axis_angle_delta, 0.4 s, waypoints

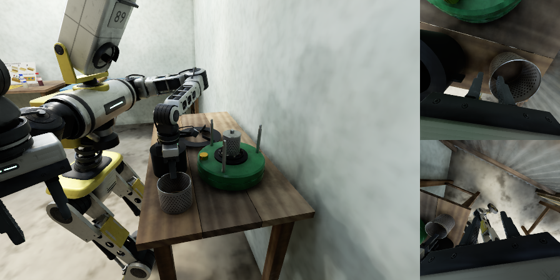R 229 -410 1056, 0 0 -100, -57 -82 0, 45. L 304 -56 893, -1 0 -100, 35 -94 0, 30. Base. Camera 504 -573 1290, -12 88 -45, 99 13 -1

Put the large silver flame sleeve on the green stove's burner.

left position: 0.1 0.0 -1.2; rotation: -0.53 -0.82 0.21 0.1; gripper: 0.0
base: 0.0 0.0 0.0
